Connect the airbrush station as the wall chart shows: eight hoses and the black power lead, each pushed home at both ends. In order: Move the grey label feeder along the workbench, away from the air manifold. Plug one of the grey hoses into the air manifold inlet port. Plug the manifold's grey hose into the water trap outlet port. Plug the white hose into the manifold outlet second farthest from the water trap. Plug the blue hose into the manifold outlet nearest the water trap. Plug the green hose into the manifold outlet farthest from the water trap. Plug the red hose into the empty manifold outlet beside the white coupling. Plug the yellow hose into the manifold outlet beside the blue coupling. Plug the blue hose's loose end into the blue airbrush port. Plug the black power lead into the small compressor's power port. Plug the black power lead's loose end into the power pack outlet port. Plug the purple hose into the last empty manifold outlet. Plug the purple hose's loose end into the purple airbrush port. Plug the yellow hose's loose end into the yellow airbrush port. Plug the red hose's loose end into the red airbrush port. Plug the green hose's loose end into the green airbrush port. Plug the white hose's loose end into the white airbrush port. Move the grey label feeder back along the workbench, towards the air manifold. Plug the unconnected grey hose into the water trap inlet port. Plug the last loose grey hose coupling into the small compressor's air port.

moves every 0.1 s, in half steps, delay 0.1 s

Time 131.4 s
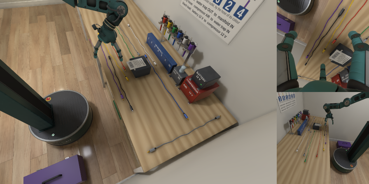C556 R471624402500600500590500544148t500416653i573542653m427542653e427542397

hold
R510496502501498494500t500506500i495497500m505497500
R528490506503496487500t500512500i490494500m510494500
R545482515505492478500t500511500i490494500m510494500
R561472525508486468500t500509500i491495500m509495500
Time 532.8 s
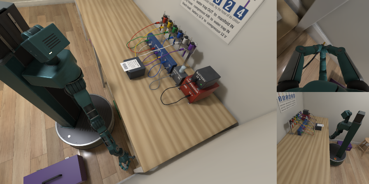C556 R505815261522566429427462443000t500490649i500500645m490506650e447731333

R500468500e510450490
R500480500e511460486
hold
hold
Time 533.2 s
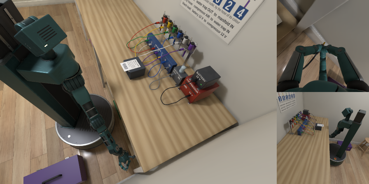C556 R505810261522566429427462443000t500490649i500500645m490506650e448722331

hold
hold
hold
R489496499497502500500
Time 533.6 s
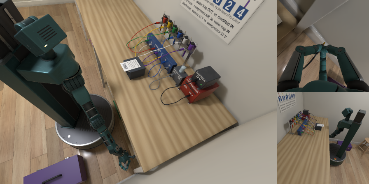C556 R505810261522566429427462443000t500490649i500500645m490506650e448721331

R473492499496502501500
R453486499494502502500
R439482498493504504500
R432480499490504503500
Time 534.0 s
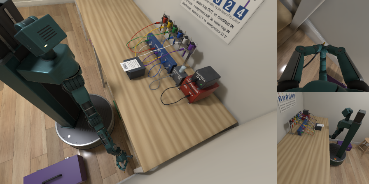C556 R498808261520564426427460445000t500490649i500500645m490506650e443725336

R436480498490504503500t500524484i477487478m532482471
R448484499491502502500t500527481i474485473m535480466
R465490498494502502500
R482496500t500522486i479488481m530483474
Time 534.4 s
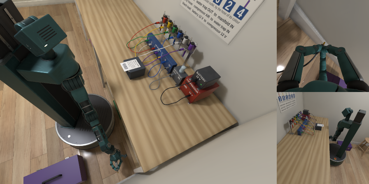C556 R486804261518560422426456449000t500490649i500500645m490506650e433730346

R494498499t500521487i481489483m528484476
hold
hold
Ri480488482
hold
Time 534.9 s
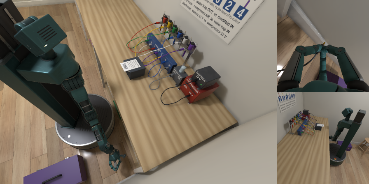C556 R484804260517560422427455450000t500490649i500500645m490506650e432731347

hold
R500494500m529483475
R500488500e500488500
R500480500e502476499
R500474500e502468499
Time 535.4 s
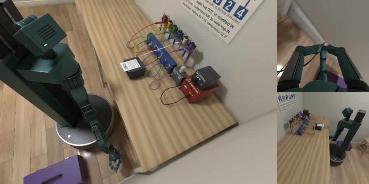C556 R484802260517560422427455450000t500490649i500500645m490506650e432730347

R500468500e500466500
R500460500e500462500
R500454500e500458503
R500450500e498458504
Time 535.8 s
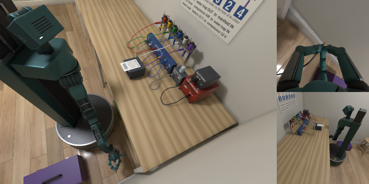C556 R485794260517560422426455450000t500490649i500500645m490506650e432723347

R500450500e498460504
R500452500e498460504
R500458500e498458501
R500460500e500458500
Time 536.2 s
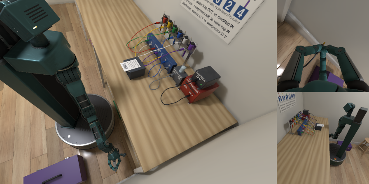C556 R485784260517560422427455450000t500490649i500500645m490506650e431714348

R500458500e500458500
R500456500e498458501
R500460500e500458500
R500460500e500458500
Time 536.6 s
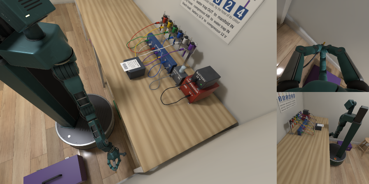C556 R485775260517560422427455450000t500490649i500500645m490506650e431706348

R500458500e500458500
R500458500e500458500
R500458500e498458501
R500458500e500458500
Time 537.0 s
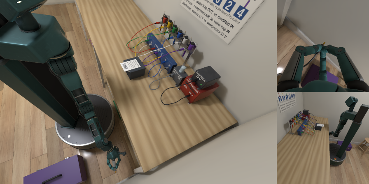C556 R484767260517560422427455450000t500490649i500500645m490506650e431697348

R500458500e500458500
R500460500e500458500
R500460500e500458500
R500460500e500458500
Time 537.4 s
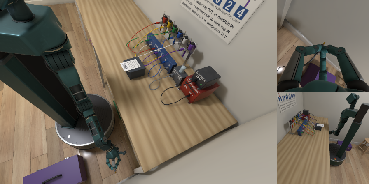C556 R484758260517560422426455450000t500490649i500500645m490506650e431688348

R500458500e500458500
R500458500e500458500
R500456500e498458501
R500458500e498458501
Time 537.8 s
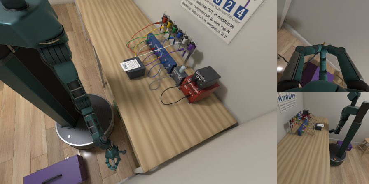C556 R484749260517560422426455450000t500490649i500500645m490506650e431679348

R500458500e500458500
R500460500e500458500
R500458500e498458501
R500458500e500458500
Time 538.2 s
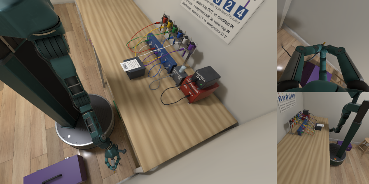C556 R484741260517560422426455450000t500490649i500500645m490506650e431670348

R500458500e500458500
R500460500e500458500
R500460500e500458500
R500458500e500458500
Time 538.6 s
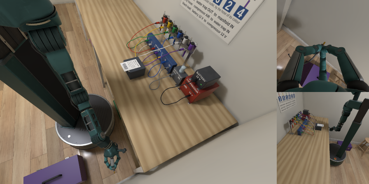C556 R484732260517560422426455450000t500490649i500500645m490506650e431662348

R500456500e498458501
R500458500e500458500
R500460500e500458500
R500460500e500458500
